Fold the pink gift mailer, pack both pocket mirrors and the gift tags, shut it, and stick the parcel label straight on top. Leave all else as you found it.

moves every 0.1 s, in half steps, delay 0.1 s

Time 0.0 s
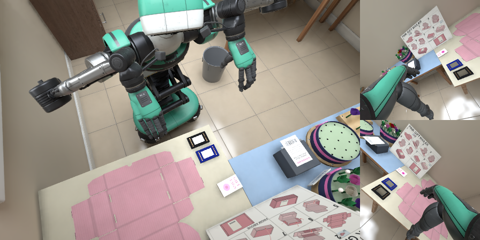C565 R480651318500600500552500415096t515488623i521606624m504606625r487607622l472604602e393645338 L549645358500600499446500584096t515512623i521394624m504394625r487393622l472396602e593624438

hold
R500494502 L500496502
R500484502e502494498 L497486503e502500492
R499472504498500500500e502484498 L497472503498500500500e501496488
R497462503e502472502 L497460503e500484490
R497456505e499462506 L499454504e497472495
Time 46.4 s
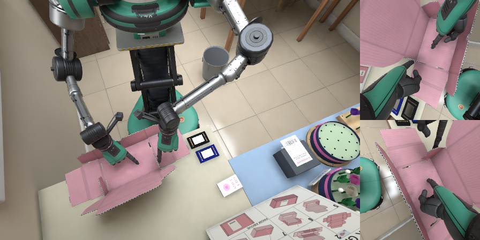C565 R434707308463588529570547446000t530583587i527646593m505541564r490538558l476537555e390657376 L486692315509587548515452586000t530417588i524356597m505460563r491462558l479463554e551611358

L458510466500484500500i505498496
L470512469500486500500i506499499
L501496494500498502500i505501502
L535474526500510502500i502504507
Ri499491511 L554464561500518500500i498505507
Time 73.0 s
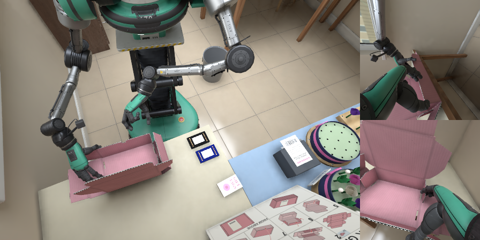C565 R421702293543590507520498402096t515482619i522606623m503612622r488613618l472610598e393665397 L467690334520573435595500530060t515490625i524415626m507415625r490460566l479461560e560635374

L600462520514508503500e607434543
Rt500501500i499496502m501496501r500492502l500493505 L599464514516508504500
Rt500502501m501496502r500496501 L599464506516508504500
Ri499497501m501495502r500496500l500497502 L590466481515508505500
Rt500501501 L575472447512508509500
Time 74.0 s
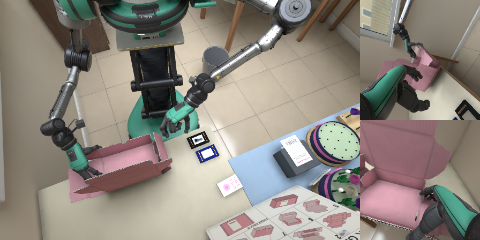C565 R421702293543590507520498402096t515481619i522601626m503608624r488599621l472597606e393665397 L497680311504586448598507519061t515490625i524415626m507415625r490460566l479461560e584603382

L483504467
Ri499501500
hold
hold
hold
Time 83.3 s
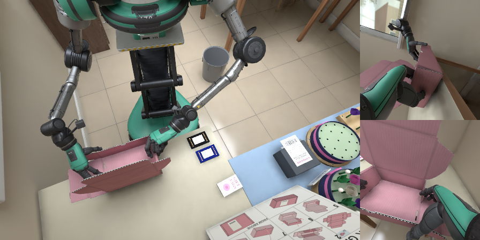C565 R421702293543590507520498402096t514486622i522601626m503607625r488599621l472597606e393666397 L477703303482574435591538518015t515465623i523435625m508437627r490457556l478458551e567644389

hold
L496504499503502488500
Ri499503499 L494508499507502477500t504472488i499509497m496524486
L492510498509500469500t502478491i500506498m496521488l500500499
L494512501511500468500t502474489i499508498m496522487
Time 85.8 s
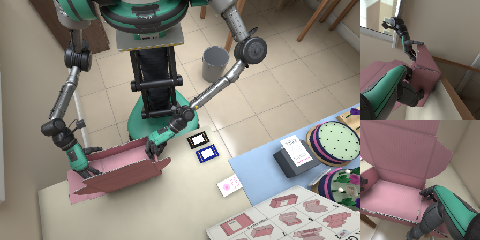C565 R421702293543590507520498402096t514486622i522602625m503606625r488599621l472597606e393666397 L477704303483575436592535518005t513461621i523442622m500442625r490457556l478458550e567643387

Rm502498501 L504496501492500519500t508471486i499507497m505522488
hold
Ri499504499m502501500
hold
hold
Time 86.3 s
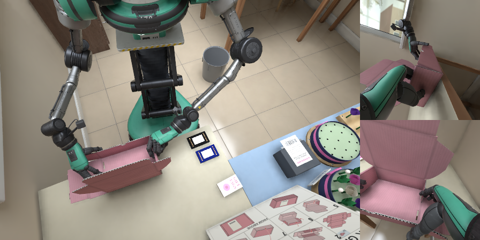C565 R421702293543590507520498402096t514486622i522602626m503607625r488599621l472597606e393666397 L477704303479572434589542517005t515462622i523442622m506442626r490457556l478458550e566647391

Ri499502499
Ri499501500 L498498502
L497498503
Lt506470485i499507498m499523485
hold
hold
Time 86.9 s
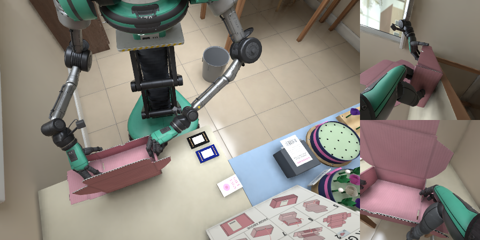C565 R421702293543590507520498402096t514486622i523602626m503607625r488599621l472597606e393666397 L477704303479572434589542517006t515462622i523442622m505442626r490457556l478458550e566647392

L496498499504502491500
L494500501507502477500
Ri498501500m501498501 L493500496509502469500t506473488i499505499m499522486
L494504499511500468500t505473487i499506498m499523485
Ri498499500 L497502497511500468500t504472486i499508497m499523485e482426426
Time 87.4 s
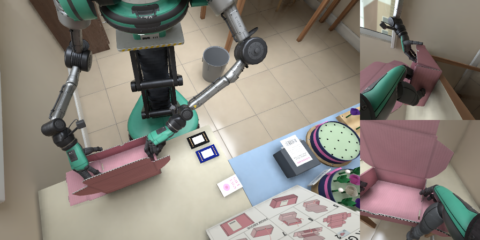C565 R421702293543590507520498402096t514486622i523602625m503608625r488599621l472597606e393666397 L476704303493579439596522519004t518461622i523441623m507443625r490457556l478458550e566636379

L498504498511500468500
Ri499501499m502498500 L498506498511500468500
Ri499505498 L498510498511498470500
L500512498510498472500
Rm502497501 L500514500510498474500
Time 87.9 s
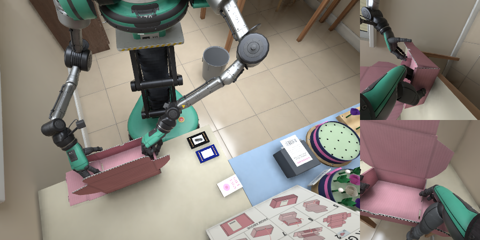C565 R421703293543590507520498402096t514486622i522599626m503608625r488599621l472597606e393665397 L475704303515583446598494519003t518461622i523442623m505445623r490457556l478458550e558620364

L500516500510498474500t502472486i499507498m499519488
Ri500506498m502496501 L502518500510500476500
L504518501506500483500
hold
Ri499505498m501495501
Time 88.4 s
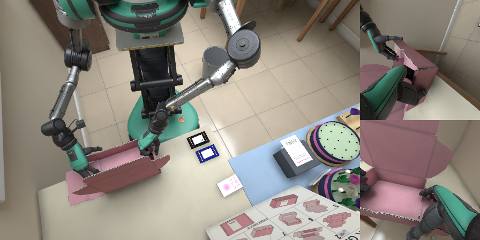C565 R420703294543590507520498402096t514486622i522601626m503608625r488599621l472597606e393665397 L475705303528582450596478518003t519462623i522442623m506446622r490457556l478458550e550614358

Lt500470485m499518490
R500498498 L508516502502498500500
R496488501 L508512502500498508500
R489474502i499506498m502497500 L510506502498498518500
R488460506 L510502502495498523500
R492450510i500504499m501500500 L512498503495498523500
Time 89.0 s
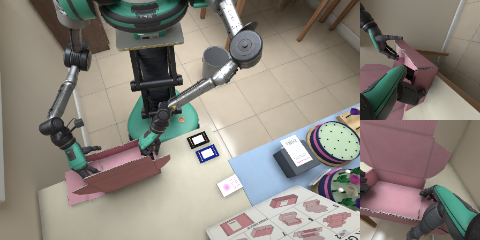C565 R419698294543590507520498402096t514486622i522603625m503606625r488599621l472597606e392665397 L475704303520583448597488519003t519462623i522441623m505446623r490457556l478458550e555617362

R498436520i499502499m501498500e492500508 L531496509496502516500t500471485
R502428527502496502500i499501500m502497501 L551496518499504506500
R504444530509484516500i499500500m501499500 L564498525500506500500
R500470527515470532500 L564498525500506500500t498476488m500517489
R498488526519464541500m500501500 L567498523500506502500t496484493i500505498m500514491
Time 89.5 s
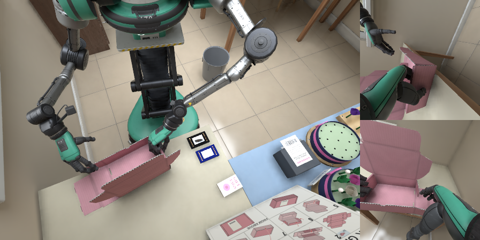C565 R418684301531594515530506405096t514486622i521604625m504605625r488599621l472597606e386662395 L488704308513583446599494515003t519460622i522440624m505446623r490457556l478458550e568617370

R496492526521462544500 L565498523500506500500t495484493m500514492
R498490528519462543500 L565498523500506500500t496482492i500506498
R498490528519462543500 L561498522500506500500
R500492529519462541500 L540498515t496483493i500505498
R498492526518464539500
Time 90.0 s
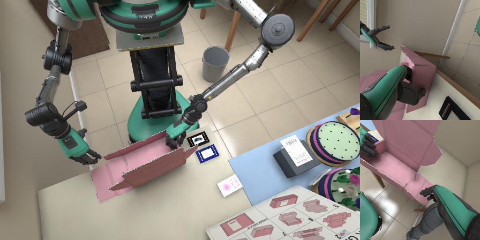C565 R416682308490594533550534420096t514486622i521603625m504605626r488599621l472597606e378654382 L502703313510583445599495511004t518461622i523439624m504446623r490457556l478458550e579612378

R498496518513478525500
R499498506506492510500
L500500500
hold
hold
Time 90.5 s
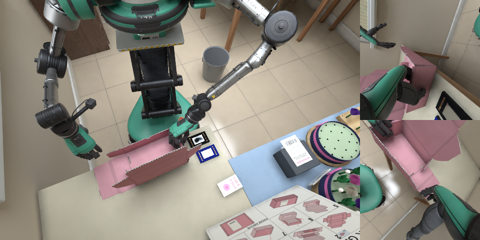C565 R415681311471588538554547430096t514486622i521603625m504605626r488599621l472597606e378652378 L503703314510583445599495511004t518461623i523439624m504446623r490457556l478458550e579611378

Lt495483493
L502500500
hold
hold
L500500500
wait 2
L499498506500504500500
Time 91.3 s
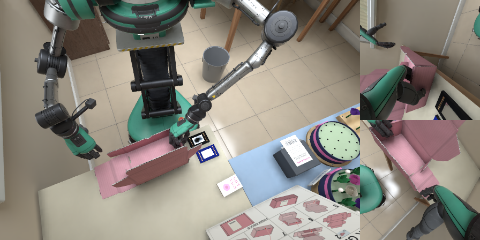C565 R415681311472588538554547430096t514486622i521603625m504605626r488599621l472597606e378652378 L503704313510583445599494511004t517461623i523439624m504446623r490457556l478458550e579611378

L498496510500508500500
L495496511500510502500t494483493
L495496511500510502500
L498498508500508500500
hold
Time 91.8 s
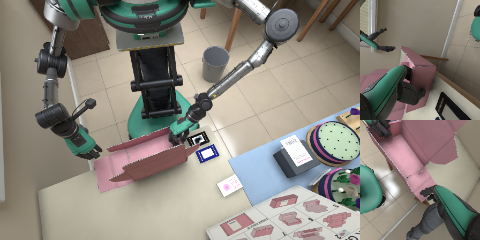C565 R415681311472588538554547430096t514486622i521603625m504605626r488599621l472597606e378652378 L502703316506583445600495504004t517461623i523439623m504445624r490457556l478458550e579609377

L500500502
hold
Lt496487495i500504499m501512493
Lt498496499i500501500m501504498
Lt500501500i500499500m500499500
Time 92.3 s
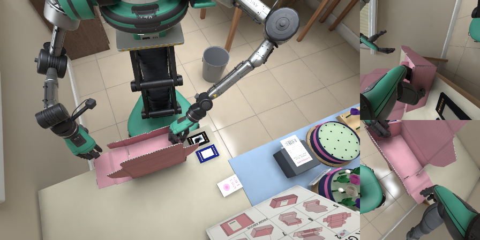C565 R415681311472588538554547430096t514486622i521603625m504605626r488599621l472597606e378652378 L502703316506583445600495503005t517462623i523439624m503445624r490457556l478458550e579609377

Lt500501500i500499500m500499500
Lt499501500i500498500m500498500
Lt499502500i500498500m500498500
Lt499508500i500494500m500492500r500501501l500501501
Lt499515500i500487501m501485500r500500503l500501503
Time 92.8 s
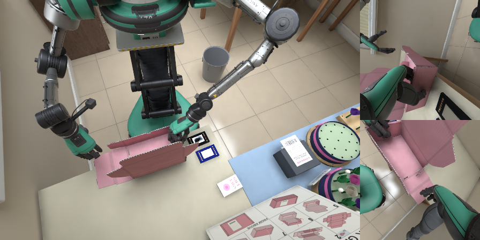C565 R415681311472588538554547430096t514486622i521603625m504605626r488599621l472597606e378652378 L502703316506583445600495503014t516466623i523435624m504440624r490457556l478458550e579609377

Lt499515501i500487501m502485501r500501504l501502506
Li500492501r500503505l501501504
Li500498501r500502506
Li500502500l500500502
Lm501499500
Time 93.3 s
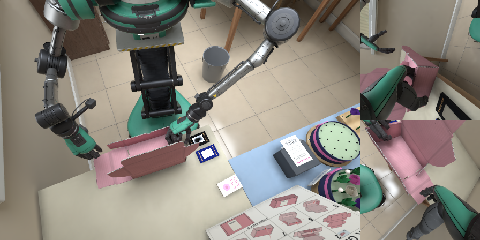C565 R415681311472588538554547430096t514486622i521603625m504605626r488599621l472597606e378652378 L502703316506583445600495503042t515481624i523423625m505426625r490460563l478460556e579609377

Lr500500502
Ll501500502
hold
L500494500
L500470500l500501501
L498442500502498500500
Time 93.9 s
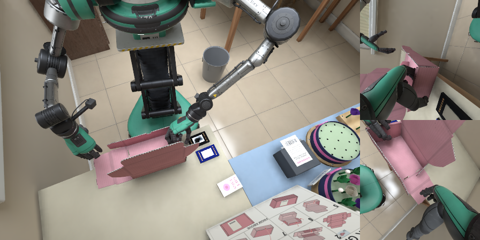C565 R415681311472588538554547430096t514486622i521603625m504605626r488599621l472597606e378652378 L502701316506583445600495503042t515481624i523425625m506425625r490460566l479461559e579607377

L489426493506496499500
L476432488512494501500
L451458479527488500500e423404433
L430486472539480501500e365398408
Re500502502 L435502469535480500500e357414423
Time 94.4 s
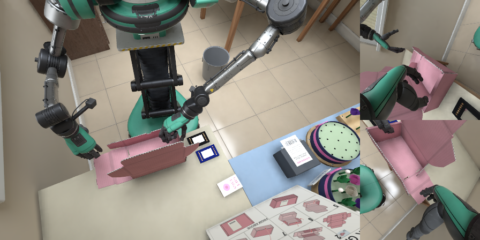C565 R415681311471588537554547430096t514486622i521603625m504605626r488599621l472597606e378652378 L493688313509591460599495511042t515481624i523425625m506425625r490460566l478461559e565585365

L457512480523486499500e397454456
L477512485510492500500e450496478
L484518490508494502500e488530491
L483520494510494502500e508548494
L481522494512496501500e513552497
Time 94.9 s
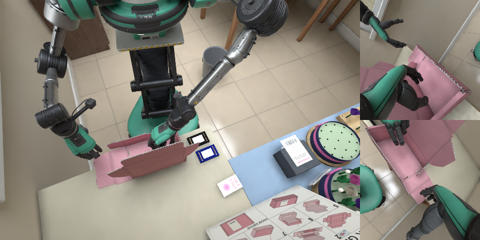C565 R415681311472588538554547430096t514486622i521603625m504605626r488599621l472597606e378653378 L485693309511596475598493518042t515481624i523425625m506425625r490460566l478461559e552585358

L485540495508498500500e505562495
L494568501e503574497
L500566500e504570501
L502550498e507558506
L500538500e505546505
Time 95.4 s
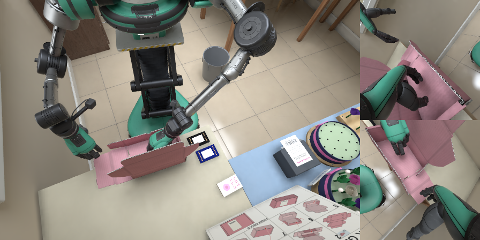C565 R415681311472588538554547430096t514486622i521603625m504605626r488599621l472597606e378652378 L483706309512597479598492519042t515481624i523425625m506425625r490460566l478461559e553601357

L500530502e503536505
L500518500e502520502
Li501497501
Li501496502
hold
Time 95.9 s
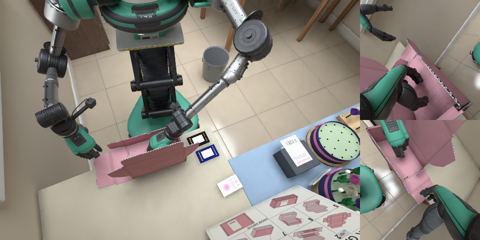C565 R415681311472588537554547430096t514486622i521603625m504605626r488599621l472597606e378653378 L482709309510597478598494519040t515481624i523428624m506425625r490460566l478461559e554606358

Rt511512503i500507498m500494500r500495500l500495502 Li502494502
Rt514524503i501509497m499483501r499484501l497495502
Rt511536503i502507497m499483501r498484501l497485505 Li502493502
Rt503536500i502507497m498488502r497484500l498485504 Li502492502
Rt501538493i502507496m500484498r499484498l499485503 L506516501
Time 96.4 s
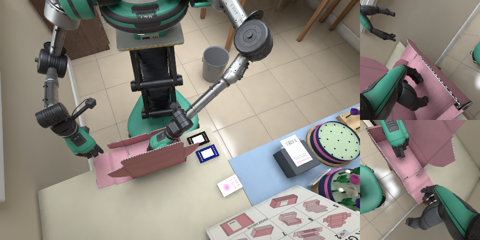C565 R415681311472588537554547430059t527527626i523614621m503587627r485579622l469579612e378653378 L483708309510597478598495519040t515481624i524428625m506425625r490460566l478461559e554606358

Rt502538486i501507496m501484497r500484497l500485501 Li502491501
Rt502535481i501506496m502484496r502485496l502485500
Rt502530477m501485495r502486495l504486499 Li502490501
Rt501525475i501507496m500485494r502486494l505487498
Rt501517481i501506496m500486493r502487493l505487497 Li502490502
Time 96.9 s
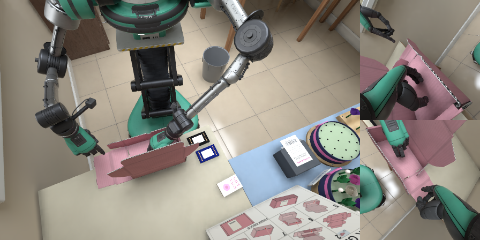C565 R415681311472588537554547430001t530575598i524619618m504562620r487556615l473558612e378653378 L483708309510597478598495519041t515481624i524427625m506425625r490460566l478461559e554606358

Ri501506496m500487492r502487492l505487496 Li502489502
Ri500506496m501488492r501488492l505488495
Rt499500499m501488491r501489491l504489495 Li502488501
Rt504499500i500506496m500489490r501490490l504493496
Ri501506496m500490490r501491490l506495496 Li502488501
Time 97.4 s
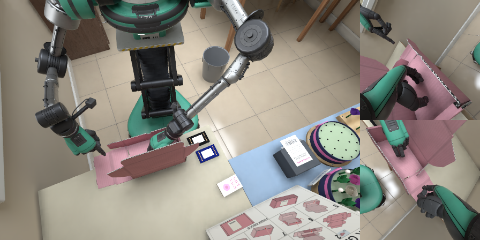C565 R415681311472588537554547430000t531583587i525624615m505541606r490537601l475542607e378653378 L483708309510597478598495519041t515481624i524427625m506425625r490460566l478461559e554606358

R498502498t504500499i501506495m500491489r502492489l507495496 Li502487501
R499502496t504500498i501506495m500492488r501493489l507495496
Ri500506495m500493488r501494489l506495496
Rt496500501m500494488r501495489l505497497 Li502487501
Rt493500502i501506495m500497491r500497491l504499498 Li502486501
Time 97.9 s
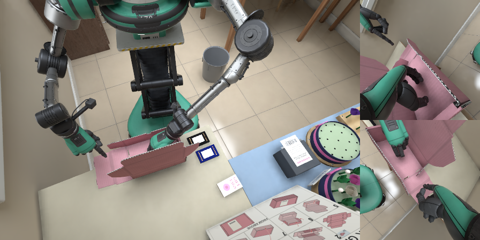C565 R415681311472588537554547430000t535583587i525631610m505528585r492525582l480534601e378653378 L483708309510597478598495519041t515481624i524426625m506425625r490460566l478461559e554606358

Ri501506495m500500493r500499493l503500498
Ri501505495m500502496r500501495l499505501
Ri500505495m500502496r500502495l503500498 Li502486501
Ri500505494m500502495r500502496l504498496 Li502485501
Ri501506493m500502495r500502496l504496495
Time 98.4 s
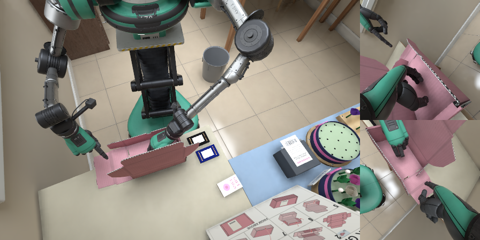C565 R415681311472588537554547430000t531583587i526640601m505530577r492526573l483533597e378653378 L483708309510597478598495519041t515481624i523426625m506425625r490460566l478461559e555606358

Rm500502495r500502496l503499497
Rm500502496r500502496l503499496
Ri500501499m500503496r499502496 Li503485501
Rm500503496r499503496l502499496 Li503484501
Rm500503496r499503497l502499496
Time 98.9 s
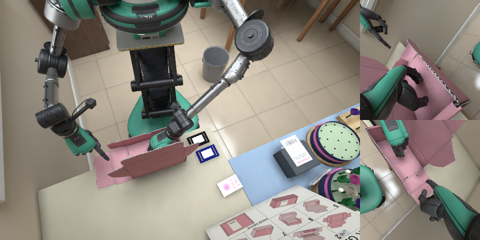C565 R415681311472588537554547430000t531583587i527644597m505534570r491530566l485531592e378653378 L483708309510597478598495519041t515481624i524426625m506425625r490460566l478461559e555606358

Rm500503496r500503497l502499496
Rm500503497r500503497l502499496
Rm500503497r500503497l502499496
Rm500503498r499503497l502499496 Li503483501
R514506485500502500500r499503498l502499496
R544516461502510502500r499503498l501499496
